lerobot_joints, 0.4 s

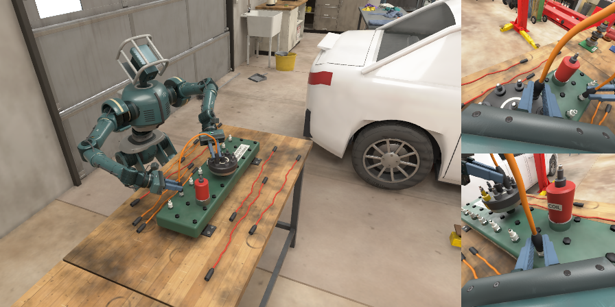R joints 83 57 -83 60 145 -56 -72, 640 -323 137, 51 74 -44, 82 -57 1, 18. L joints 110 -3 -116 56 88 -27 41, 684 -130 212, 71 -48 -51, -56 -83 0, 17. Torso joints 337. Base. Camera 1547 -1019 990, -56 64 -53, 76 65 -2
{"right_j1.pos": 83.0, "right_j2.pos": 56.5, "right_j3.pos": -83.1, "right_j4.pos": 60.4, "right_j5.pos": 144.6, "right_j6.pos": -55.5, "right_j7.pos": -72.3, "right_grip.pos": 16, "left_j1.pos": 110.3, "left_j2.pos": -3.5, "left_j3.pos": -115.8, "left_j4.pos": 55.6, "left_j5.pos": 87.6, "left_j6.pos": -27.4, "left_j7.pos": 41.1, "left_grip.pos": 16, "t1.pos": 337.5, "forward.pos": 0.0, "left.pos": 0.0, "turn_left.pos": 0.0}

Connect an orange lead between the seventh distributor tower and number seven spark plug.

{"right_j1.pos": 81.7, "right_j2.pos": 54.1, "right_j3.pos": -84.7, "right_j4.pos": 57.1, "right_j5.pos": 143.4, "right_j6.pos": -56.5, "right_j7.pos": -72.9, "right_grip.pos": 0, "left_j1.pos": 107.9, "left_j2.pos": -5.0, "left_j3.pos": -118.2, "left_j4.pos": 53.5, "left_j5.pos": 87.4, "left_j6.pos": -24.8, "left_j7.pos": 41.7, "left_grip.pos": 0, "t1.pos": 335.6, "forward.pos": 0.0, "left.pos": 0.0, "turn_left.pos": 0.0}
